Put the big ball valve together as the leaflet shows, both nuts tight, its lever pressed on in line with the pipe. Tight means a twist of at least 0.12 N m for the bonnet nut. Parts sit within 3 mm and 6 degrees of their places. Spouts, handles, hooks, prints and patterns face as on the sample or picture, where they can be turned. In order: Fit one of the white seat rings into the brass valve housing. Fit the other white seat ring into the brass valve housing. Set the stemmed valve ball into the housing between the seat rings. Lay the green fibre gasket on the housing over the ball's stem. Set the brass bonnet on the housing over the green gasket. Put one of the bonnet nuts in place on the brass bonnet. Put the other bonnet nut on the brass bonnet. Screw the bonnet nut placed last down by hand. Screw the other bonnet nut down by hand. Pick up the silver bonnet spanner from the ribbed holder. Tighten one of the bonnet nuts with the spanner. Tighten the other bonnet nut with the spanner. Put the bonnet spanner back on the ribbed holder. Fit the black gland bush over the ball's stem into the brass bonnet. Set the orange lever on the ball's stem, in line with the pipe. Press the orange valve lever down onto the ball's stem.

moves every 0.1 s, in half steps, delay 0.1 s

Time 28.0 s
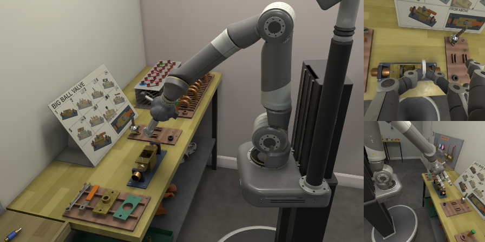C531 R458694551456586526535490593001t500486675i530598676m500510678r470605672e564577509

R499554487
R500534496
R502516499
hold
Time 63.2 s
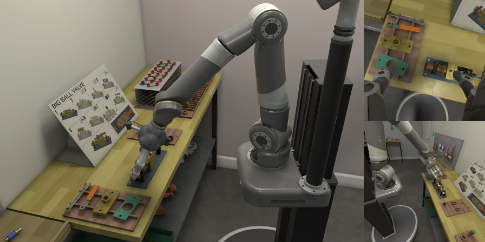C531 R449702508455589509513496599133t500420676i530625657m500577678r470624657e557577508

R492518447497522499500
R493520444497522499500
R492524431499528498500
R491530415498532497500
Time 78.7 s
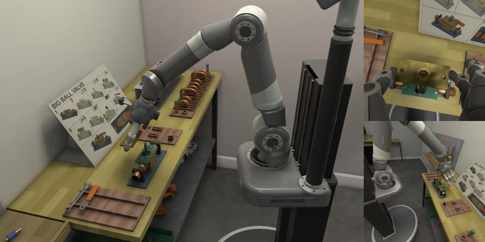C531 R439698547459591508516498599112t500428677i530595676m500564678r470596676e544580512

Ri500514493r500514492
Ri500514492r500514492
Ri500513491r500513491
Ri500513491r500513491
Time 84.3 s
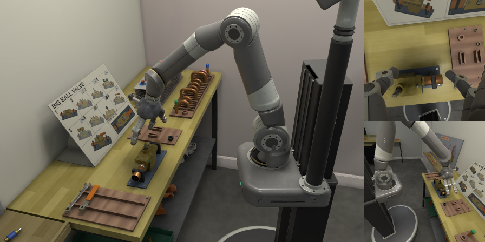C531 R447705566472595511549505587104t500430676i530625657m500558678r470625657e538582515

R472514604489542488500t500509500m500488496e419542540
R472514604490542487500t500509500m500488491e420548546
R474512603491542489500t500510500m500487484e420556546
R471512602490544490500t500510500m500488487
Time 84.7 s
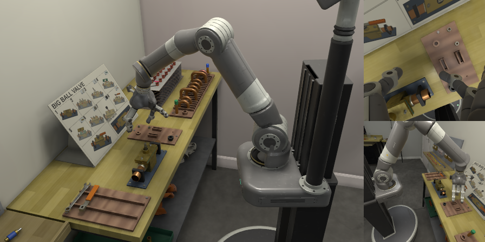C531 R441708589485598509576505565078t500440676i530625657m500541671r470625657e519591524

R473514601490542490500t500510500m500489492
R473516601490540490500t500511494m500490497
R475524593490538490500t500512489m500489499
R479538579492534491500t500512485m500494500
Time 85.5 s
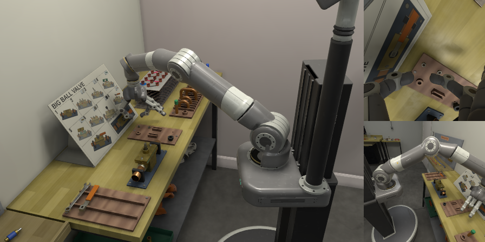C531 R434720622501600499597500523029t500468658i530625657m500520660r470625657e495625549

R499502498503500501500t500505501
Rt500507500
hold
Rt500505500
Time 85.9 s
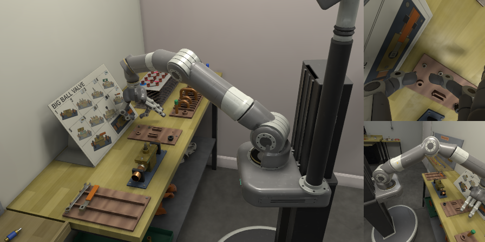C531 R434721621500600500597500523021t500474658i530625657m500519660r470625657e494625548

R500502500t500501499i500499501m500497499r500499501
R500510500t500501500i500499500m500500499r500500501
R501524502t500501499m500498499r500499501
R501536502498500501500t500502500i500501499m500501501r500499500
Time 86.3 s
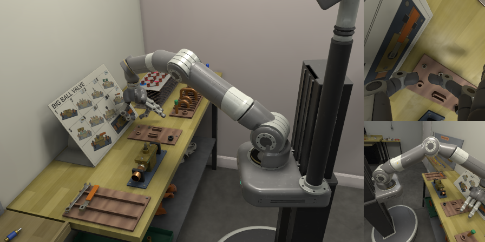C531 R434722622500600501597500523018t500477658i530623658m500518659r470625657e494625548

R501542502m500501501r500500499
R501536502r500504496
R501528502r500505496
R500522500
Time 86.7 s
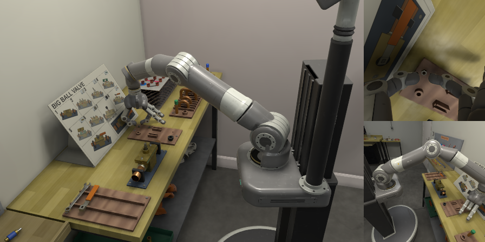C531 R434731622500600500597500523017t500478658i530625657m500518660r470621660e493629550

R500516500
Rr500501499
hold
hold
hold
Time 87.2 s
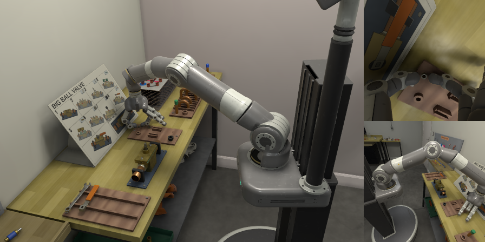C531 R434734622500600500597500523017t500479658i530625657m500518660r470625657e492630550

Rt500503500m500497500
Rt500505500m500495500
Rt500505500m500495500
Rt500504500m500495500
Rt500504500m500495500
Rt500499500m500499500
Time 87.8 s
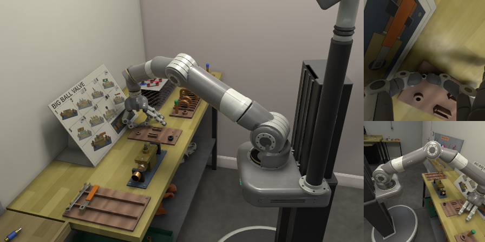C531 R434734622500600500597500523006t500484658i530625657m500513660r470625657e492630550

Rt500500499i500498502m500497498r500498501
Rt500502498i500494505m500495497r500496504
Rt500503498i500493506m500495497r500493506
R500496500i500493506m500496498r500492506
R502488499t500504498i500492506m500495498r500493505
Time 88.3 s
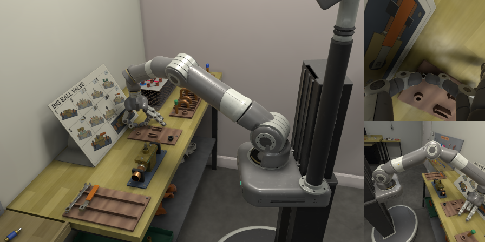C531 R434733622500600500597500523005t500483658i530620661m500512660r470621660e492630550

R504472500r500493505
R509458495500498500500t500505498i500495504m500494497r500492505
R514444476500482500500i500493504m500492496r500492505
R519436452500464500500t500506497i500494504r500492505
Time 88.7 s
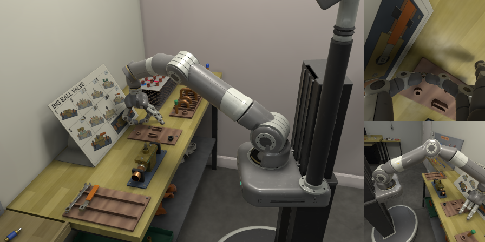C531 R435728622500600500597500523005t500484658i530613667m500512660r470611667e494626549

R519442429499446498500m500491496r500492505
R517456417499432498500i500494503r500492505
R511468411499426498500
R511470411499426498500i500495503r500496502
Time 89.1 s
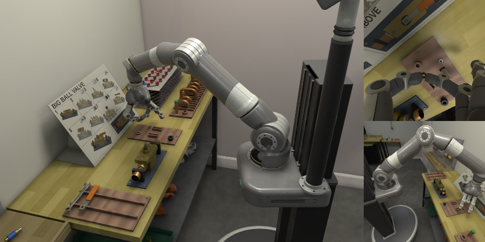C531 R438716607499600500581501559004t500484658i530605671m500512660r470601674e501611540

R513472410499424498500i500494503
R513472410499424498500
R511472411499426498500i500497501r500498500
R511470411499426498500i500497501
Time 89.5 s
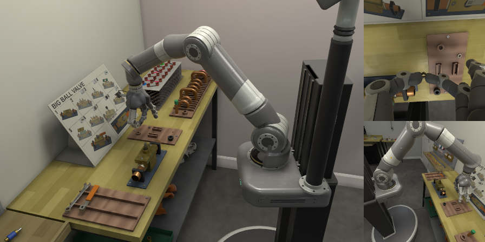C531 R441709587500600500534500594004t500484658i530598675m500511660r470597676e511599531

R511470411499426498500
R513472410499426498500
R513472410499426498500
R511472411499426498500
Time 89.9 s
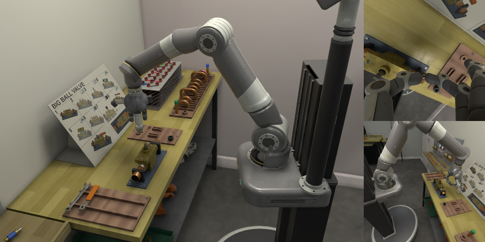C531 R443703567500600501477499597004t500484658i530595676m500511660r470595676e521590524

R511472411499426498500
R511472411499426498500
R512482412499424498500
R513498414497428499500
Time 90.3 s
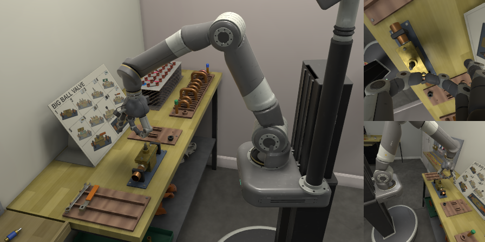C531 R445697547500600501427499568004t500484658i530595676m500511660r470595676e530585518

R509530435499446498500
R506558458500464500500
R501558478498482501500
R501538495
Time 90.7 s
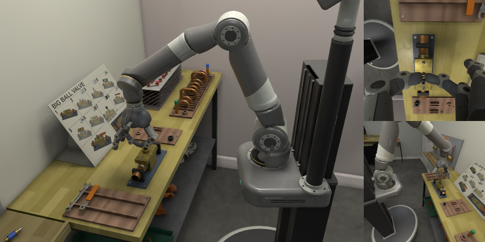C531 R447703532500600501405500531004t500484658i530595676m500512660r470595676e531584516

R500518500
hold
R500500500
hold
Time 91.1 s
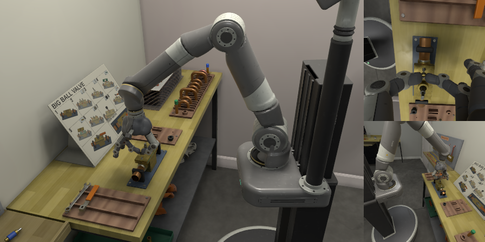C531 R447708531500600500404500529004t500484658i530595676m500511660r470595676e529585516

hold
R499508503
R500518504
R500522504
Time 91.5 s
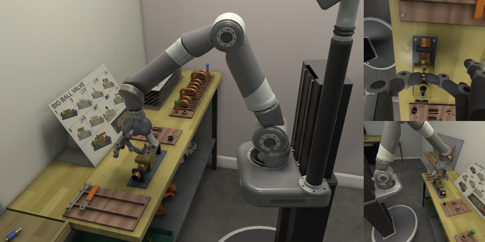C531 R447709531500600500404500529004t500484658i530595676m500511660r470595676e529585516

R501520502e490506510
R500516500
R501512502
R500506500
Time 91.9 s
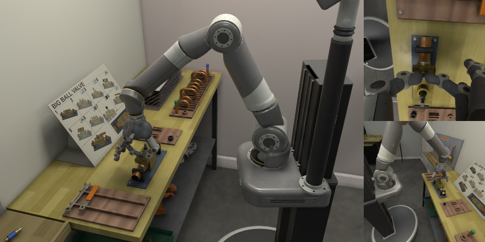C531 R447713532500600500404500529004t500484658i530595676m500511661r470595676e527586518

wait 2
R500504500t500503498m500495497
R500502500t500501500m500499500
Rt500499500m500501500
Rt500497500m500503500
Rt500495500m500505500
R500498500t500495500i500507497m500507500r500507497
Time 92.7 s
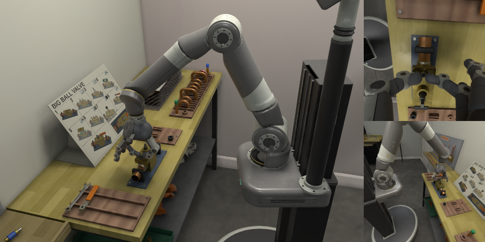C531 R447713532500600500404500529006t500483658i530595676m500512660r470595676e527587518

R500488500t500497500i500516491r500515492
R500474500t500499500i500517490r500517490
R500448500499502498500i500516489r500516490
R501430509499508498500i500514490r500513491
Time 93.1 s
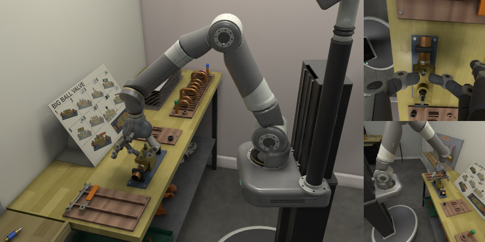C531 R447711532500600500404500529017t500479658i530608669m500519660r470608669e528586517

R500446539500534500500i500510492r500510492
R498474573500560500500i500507495r500507494
R496498590499572498500i500504497
R497510592500574500500
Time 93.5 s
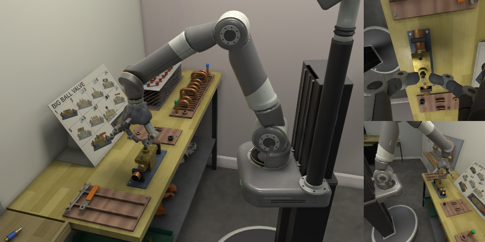C531 R447700540500600500415500552017t500478658i530622659m500519660r470622659e532584518

R500516588502574499500r500501499
R500514588502572499500
R496514590501572502500
R499516591501574502500
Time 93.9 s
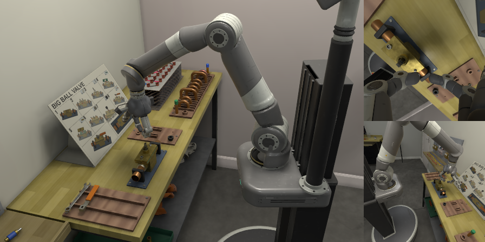C531 R447702560501600500457501590017t500478658i530625657m500519660r470624657e526588522

R500516588501574502500
R498514589501572502500
R498514589502572499500
R498516589502574499500
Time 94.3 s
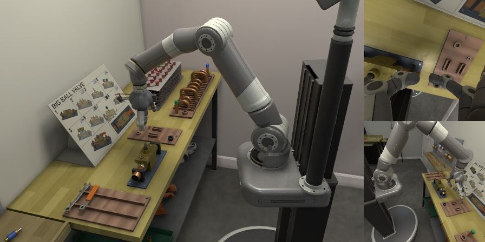C531 R447706581500600500513500599017t500478658i530625657m500519660r470624657e518593528

R497516587501574502500
R498514589501572502500
R499516591503572501500
R499522586503572501500
